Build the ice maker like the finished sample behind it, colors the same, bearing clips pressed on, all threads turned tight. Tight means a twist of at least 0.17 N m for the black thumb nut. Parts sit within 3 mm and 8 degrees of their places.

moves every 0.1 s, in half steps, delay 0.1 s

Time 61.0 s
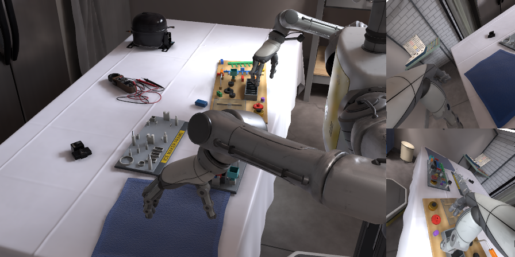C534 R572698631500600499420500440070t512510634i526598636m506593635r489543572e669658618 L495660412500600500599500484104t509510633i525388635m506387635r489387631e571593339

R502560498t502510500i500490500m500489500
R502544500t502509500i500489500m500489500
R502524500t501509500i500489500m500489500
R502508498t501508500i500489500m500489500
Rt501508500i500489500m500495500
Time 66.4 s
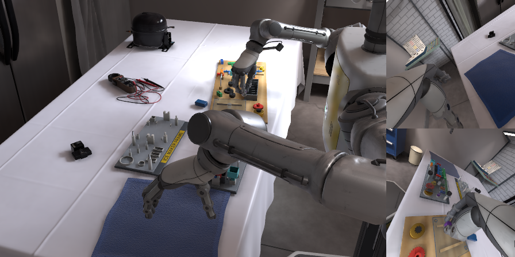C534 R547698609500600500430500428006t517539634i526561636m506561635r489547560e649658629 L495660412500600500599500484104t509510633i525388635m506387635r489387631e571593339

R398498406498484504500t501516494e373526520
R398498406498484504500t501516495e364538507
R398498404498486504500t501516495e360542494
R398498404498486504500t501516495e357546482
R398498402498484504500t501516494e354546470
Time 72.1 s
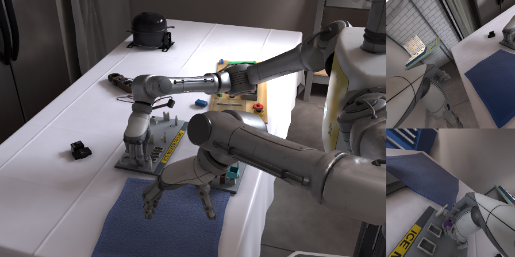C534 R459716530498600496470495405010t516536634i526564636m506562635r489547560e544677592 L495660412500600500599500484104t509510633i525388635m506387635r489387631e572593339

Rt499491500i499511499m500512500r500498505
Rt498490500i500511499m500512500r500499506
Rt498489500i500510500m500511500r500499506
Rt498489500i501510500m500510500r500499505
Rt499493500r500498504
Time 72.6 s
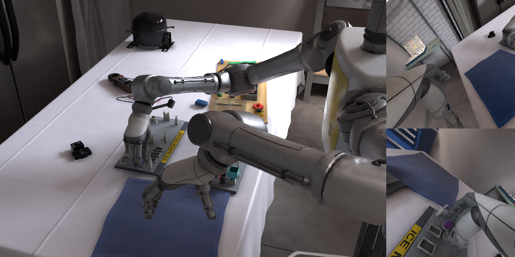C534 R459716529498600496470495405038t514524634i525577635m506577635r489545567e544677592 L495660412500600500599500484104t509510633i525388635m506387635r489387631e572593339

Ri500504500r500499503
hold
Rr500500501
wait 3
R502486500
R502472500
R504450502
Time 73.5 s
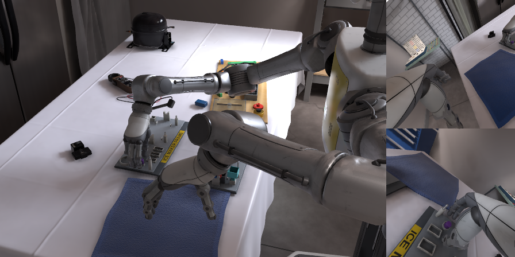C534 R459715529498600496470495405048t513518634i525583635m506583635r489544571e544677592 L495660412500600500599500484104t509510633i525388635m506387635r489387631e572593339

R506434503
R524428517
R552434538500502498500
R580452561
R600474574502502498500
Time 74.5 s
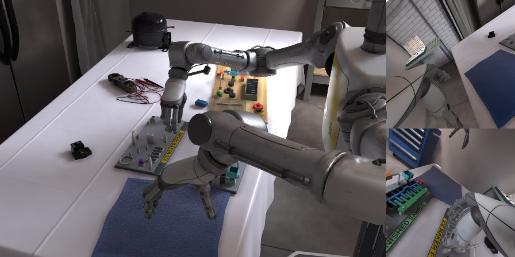C534 R490696552498600497467497406048t513518634i525583635m506583635r489544571e570672619 L495660412500600500599500484104t509510633i525388635m506387635r489387631e572593339

R612500581500502498500
R612500581502502496500
R610502579502502496500
R610502579
R610502581500502498500e634450521
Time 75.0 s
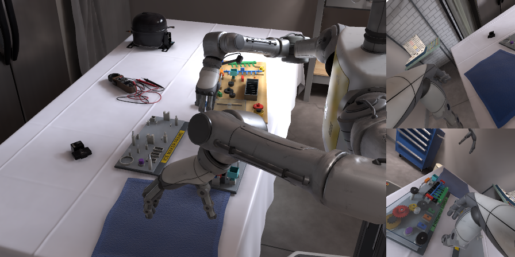C534 R518696573498600498465498406048t513518634i525583635m506583635r489544571e603665633 L495660412500600500599500484104t509510633i525388635m506387635r489387631e572593339

R610500581500504498500e636452509
R612500579502504496500e631458497
R610502579e622466486
R606502576502502496500e614482475
R595510569e600494469
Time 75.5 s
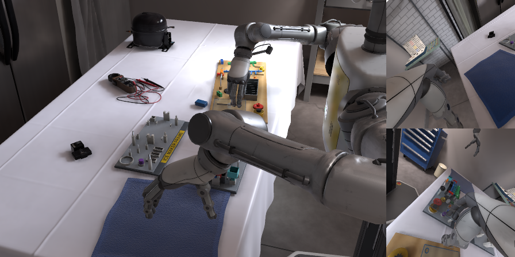C534 R546696593499600499463499407048t513518634i525583635m506583635r489544571e638654634 L495660412500600500599500484104t509510633i525388635m506387635r489387631e571593339

R582522560
R558538543
R532550524502502498500
R513550510
R506540503
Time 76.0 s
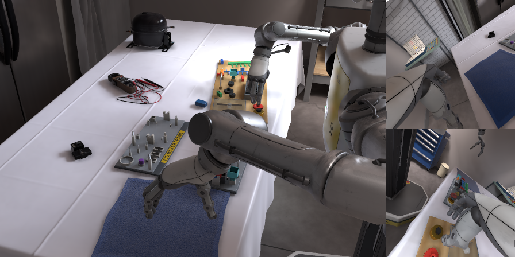C534 R563703606499600499462499408048t513518634i525583635m506583635r489544571e656656626 L495660412500600500599500484104t509510633i525388635m506387635r489387631e571593339

R504522500
hold
R502500498
hold
hold
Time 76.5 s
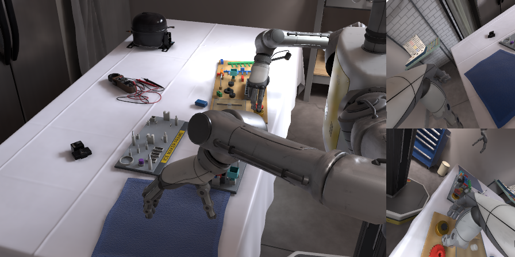C534 R564709606500600500461500408048t513518634i525583635m506583635r489544571e657658625 L495660412500600500599500484104t509510633i525388635m506387635r489387631e571593339

hold
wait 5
R502504498
R502510496
R502516498
R502518500
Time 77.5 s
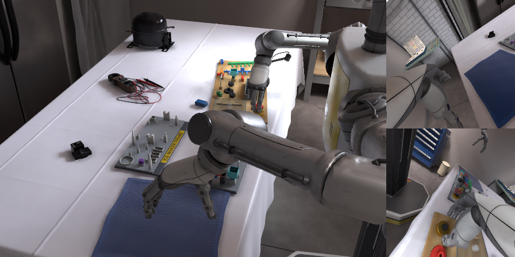C534 R564711606500600500461500408048t513518634i525583635m506583635r489544571e657658625 L495660412500600500599500484104t509510633i525388635m506387635r489387631e571593339

R502518500
R502518498
R500516498
R500512498
R502508500500500500500
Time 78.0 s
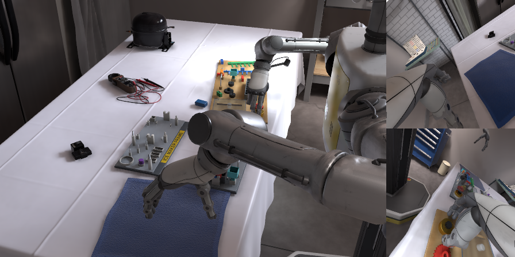C534 R564715606500600500461500408048t513518634i525583635m506583635r489544571e657661624 L495660412500600500599500484104t509510633i525388635m506387635r489387631e571593339

R502506500
hold
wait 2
Rt501504500i500497500m500497500
Rt501505500i500496500m500495500
Rt501505500i500496500
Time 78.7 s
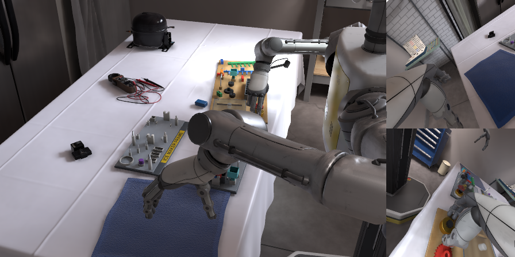C534 R564717606500600500461500408045t514520634i525582635m506582635r489544571e657661624 L495660412500600500599500484104t509510633i525388635m506387635r489387631e571593339

Rt501504500i500496500m500495500
Rt501504500i500496500m500495500
Rt501504500i500496500
Rt500501500i500496500m500495500
Ri500501500m500499500
Rt501510498i500497499m500496498r500500499
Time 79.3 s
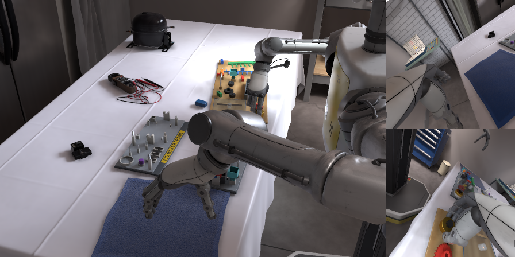C534 R564717606500600500461500408035t514524634i525575635m506574636r489544571e657661624 L495660412500600500599500484104t509510633i525388635m506387635r489387631e571593339

Rt502521495i499493498m500492497r500500497
Rt503527492i499488497m500489496
Rt502525493m500488496r500500497
Rt502524493i498487497m500487496r500500497
Rt502524493i498487497r500500497
Rt502524493r500500497
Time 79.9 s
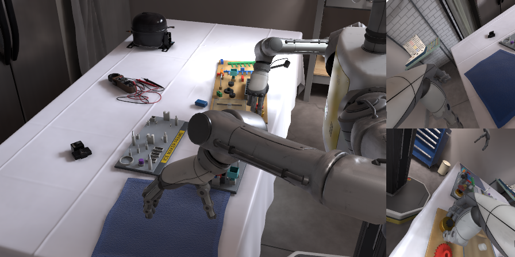C534 R564717606500600500461500408031t515527634i526575635m507574635r489544567e657661624 L495660412500600500599500484104t509510633i525388635m506387635r489387631e571593339

Rt502525492r500501497
Rt502525492r500501497
R502490500t502525492r500501497
R502474498t502525493
R498454498t502524493r500501498
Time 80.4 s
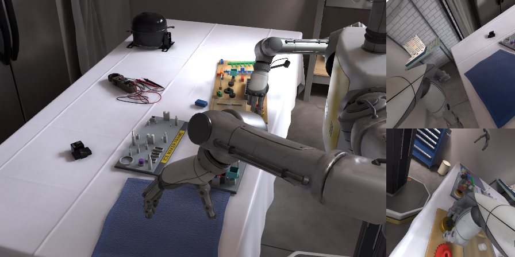C534 R564716606500600500461500408031t515527634i526575635m507574635r489545562e657661624 L495660412500600500599500484104t509510633i525388635m506387635r489387631e571593339

R492436495500504500500t502524493
R472432481500508500500t502525493r500502499
R440440461500514500500t502525493
R412456444498516500500t502525493
R395474432498518500500t502525492
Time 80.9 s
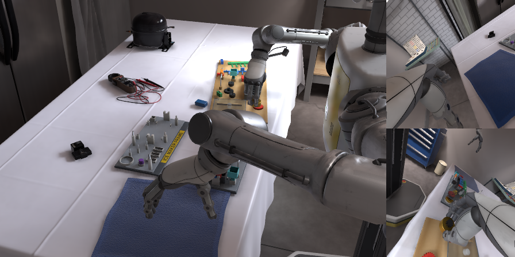C534 R558702602500600500456500410031t515527634i526575635m507574635r489547560e652656628 L495660412500600500599500484104t509510633i525388635m506387635r489387631e571593339

R387488429498520502500t502525492
R385496427498520504500t502525492e382534515
R383498427500518504500t502524493e377552502
R384498425500518504500t502524493e369562487
R384496425498520504500t502524493
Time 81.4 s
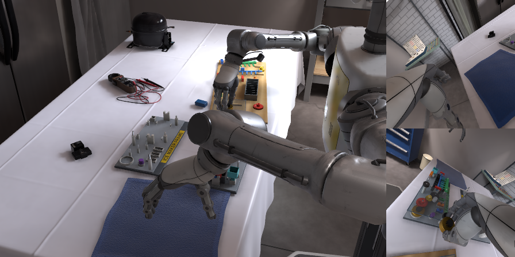C534 R529699584501600500442500419031t515527634i526575635m507574635r489547560e623661634 L495660412500600500599500484104t509510633i525388635m506387635r489387631e571593339

R384498425498520504500t502524493
R384498425500520504500t502524493
R384498425500520504500t502524493
R384498425500520504500t502524493
R386498425500518504500t502524493e380540426
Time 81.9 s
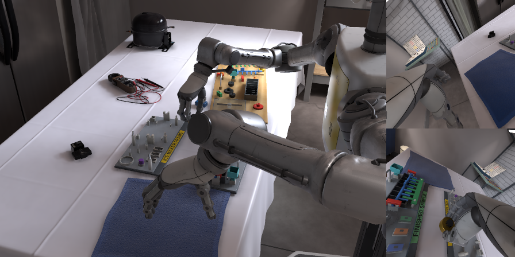C534 R499699565500600499429499430031t515527634i526575635m507574635r489547560e588674625 L495660412500600500599500484104t509510633i525388635m506387635r489387631e571593339

R386498425500518504500t502524493
R384498425500518504500t502524493
R386498425500520504500t502524493
R387500427500520504500t502524493
R397506432500518504500t502524493
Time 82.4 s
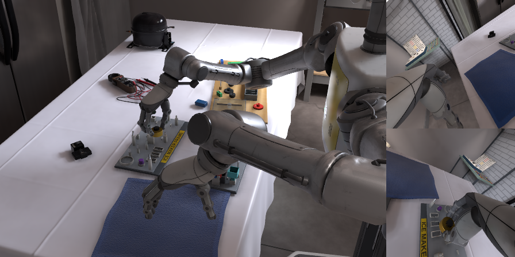C534 R468699547499600498418498443031t515527634i526575635m507574635r489547560e559680606 L495660412500600500599500484104t509510633i525388635m506387635r489387631e572593339

R408514439500516504500t502524493
R433530454500512504500t502524493
R463546474502508504500t502524493
R487552490t502524493
R498544500500502502500t502524493
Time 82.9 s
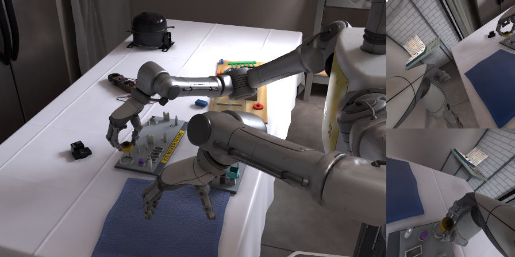C534 R448705533498600498412497453031t515527634i526575635m507574635r489547560e544680588 L495660412500600500599500484104t509510633i525388635m506387635r489387631e572593339

R502530500t502524493
Rt502524493
Rt502524493
Rt502524493
Rt502524493
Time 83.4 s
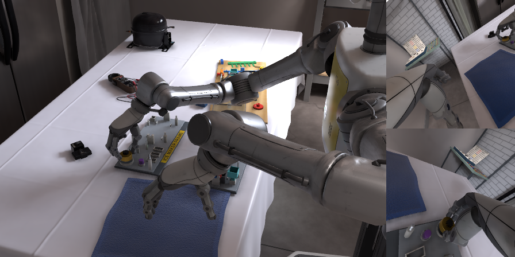C534 R447711533497600498411497454031t515527634i526575635m507574635r489547560e545683587 L495660412500600500599500484104t509510633i525388635m506387635r489387631e572593339

R502498502t502524493
Rt502524493
Rt502524493m499487495
Rt502524493
Rt502524493
Rt502524493
Rt502524493
Rt502524493
Rt502524493
R504498504t501524493
Rt501524493
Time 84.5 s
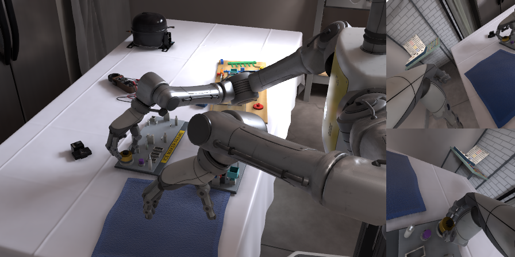C534 R447711533497600498411497454031t515527634i526575635m506574635r489547560e545683587 L495660412500600500599500484104t509510633i525388635m506387635r489387631e572593339

R502496502t501524493
Rt501524493
R502498500t501524493
R504504502t501524493
R504506504500502502500t501524493
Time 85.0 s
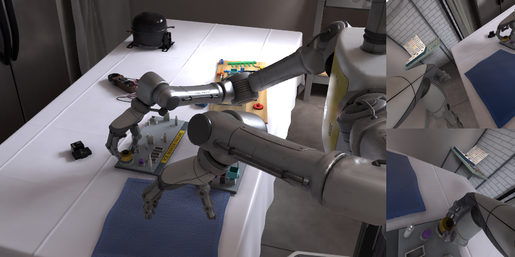C534 R447711533497600498411497454031t515527634i526575635m506574635r489547560e545683587 L495660412500600500599500484104t509510633i525388635m506387635r489387631e572593339

R503508506t501524493
R502510504t501524493
R502510502t501524493
R502508500t501524493
R502506502t501524493
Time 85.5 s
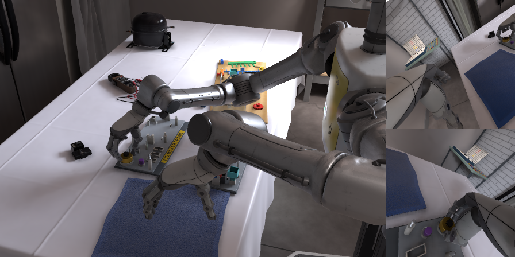C534 R447714534496600498411496455031t515527634i526575635m506574635r489547560e547684587 L495660412500600500599500484104t509510633i525388635m506387635r489387631e572593339

R502506502t501524493
R502504502t501524493m501488496
Rt501524493
Rt501524493
Rt501524493
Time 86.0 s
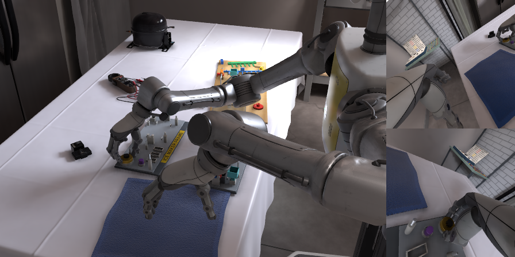C534 R447715534496600498411496455031t515527634i526575635m507574635r489547560e547685587 L495660412500600500599500484104t509510633i525388635m506387635r489387631e572593339

Rt501524493
Rt500516496i499492498m500492497
Rt500504499i500498499m500498499
Rt500499500i500501500m500501500
hold
Ri499501500m500501500
Rt500499500i500501500m500501500
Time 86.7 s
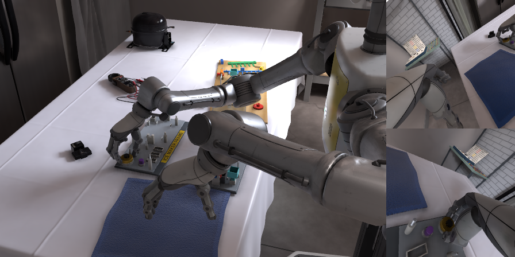C534 R447716534496600498411496455034t514525634i526576635m507575635r489547560e547685587 L495660412500600500599500484104t509510633i525388635m506387635r489387631e572593339

Rt500497500i500504500m500504500
Rt499492499i500508500m500509500r500498504
Rt498490499i499510500m500513500r500497507
Rt498490500i499510500m500511500r500497507
Rr500499506
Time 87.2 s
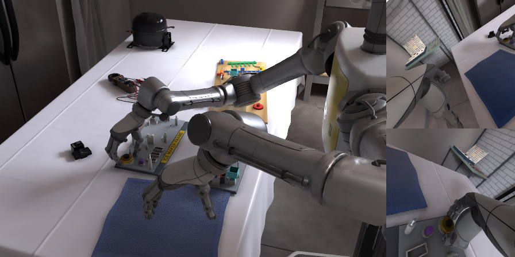C534 R447716534496600498411496455049t513518633i526584635m507583635r489545564e547685587 L495660412500600500599500484104t509510633i525388635m506387635r489387631e572593339

Ri500502500r500499504
Rr500500503
Rr500500502
hold
hold
R502492500
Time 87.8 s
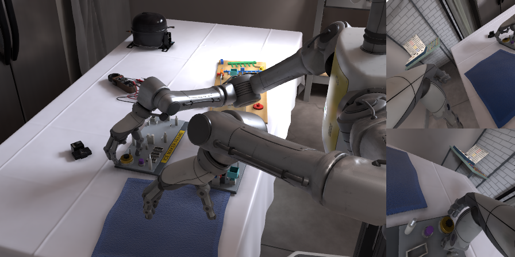C534 R447716534496600498411496455062t512512634i525590635m507590635r489544571e547685587 L495660412500600500599500484104t509510633i525388635m506387635r489387631e572593339

R502478500
R504460502
R506440505500502500500
R515428514500504500500
R538428540500508500500
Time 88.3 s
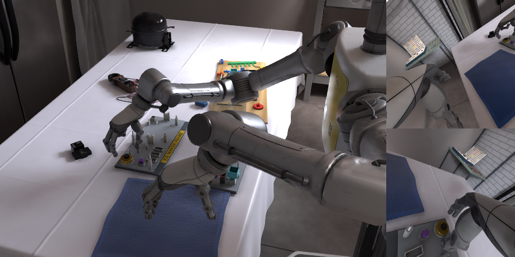C534 R448706534496600498410496456061t512512634i525590635m507590635r489544571e545683588 L495660412500600500599500484104t509510633i525388635m506387635r489387631e572593339

R563440567500512500500
R582462590500514498500
R594482599500514498500
R597496602500514498500
R599500602500514496500
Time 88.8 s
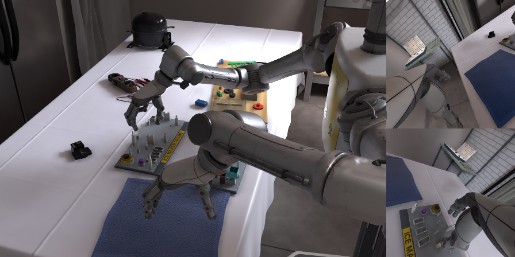C534 R466696554495600499406495466061t512512634i526590635m507590635r489544571e558682603 L495660412500600500599500484104t509510633i525388635m506387635r489387631e572593339

R599500602500514496500
R597502603500514496500
R597502602500514498500
R599502602500516498500
R599500602500516496500e624480542
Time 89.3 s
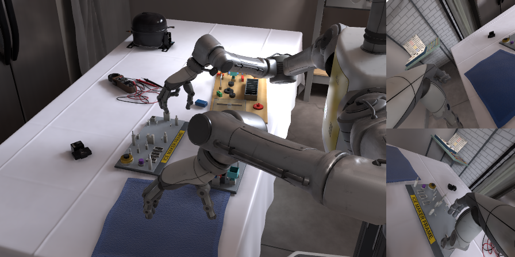C534 R490696579496600500402496478061t512512634i526589635m507590635r489544571e586681620 L495660412500600500599500484104t509510633i525388635m506387635r489387631e572593339

R599500602500514496500e625476532
R599502602500514496500e626472524
R599502600500514498500
R599502600500516498500
R599500600500516498500
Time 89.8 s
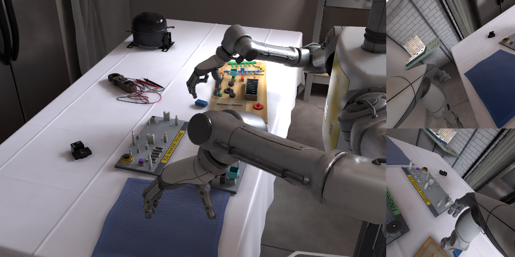C534 R516696605497600500400497491061t512512634i526589635m507590635r489544571e620675628 L495660412500600500599500484104t509510633i525388635m506387635r489387631e571593339

R599500602500514496500e612472490
R599500602500514496500e603480481
R599502600502516498500
R599500600502516498500
R600500598500516498500
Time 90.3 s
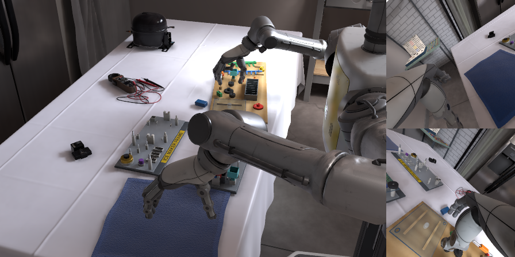C534 R540696630498600500400498504061t512512634i526589635m507590635r489544571e649669624 L495660412500600500599500484104t509510633i525388635m506387635r489387631e571593339

R596504593500514496500
R587514584500512496500
R571526568502512498500
R545544543
R522552521500506498500
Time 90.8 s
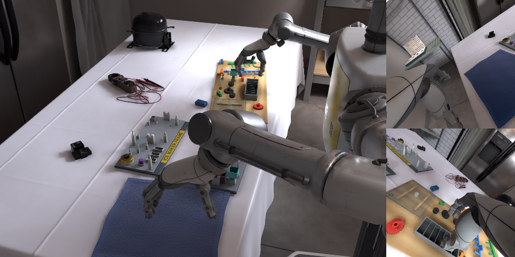C534 R561699651499600500401499515061t512512634i526589635m507590635r489544571e665666616 L495660412500600500599500484104t509510633i525388635m506387635r489387631e571593339

R507546507
R504532500
R504516498502500500500
R502504498
hold
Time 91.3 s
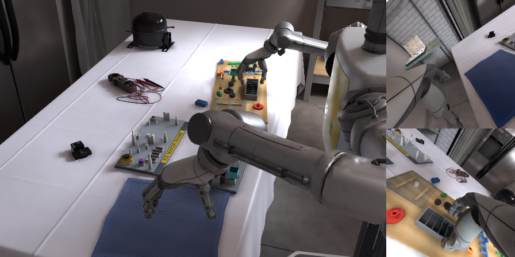C534 R563709653500600500401500517061t512512634i526589635m507590635r489544571e666670613 L495660413500600500599500484104t509510633i525388635m506387635r489387631e571593339

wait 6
R502498498
hold
hold
R502504496
R502512496
R502518498
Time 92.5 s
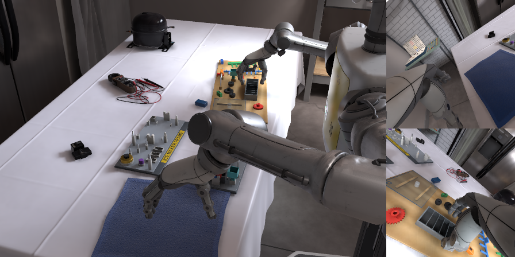C534 R563709652500600500401500517061t512512634i526589635m507590635r489544571e666670613 L495660412500600500599500484104t509510633i525388635m506387635r489387631e571593339

R502520498
R502520498
R500518498
R500512500
R500508500
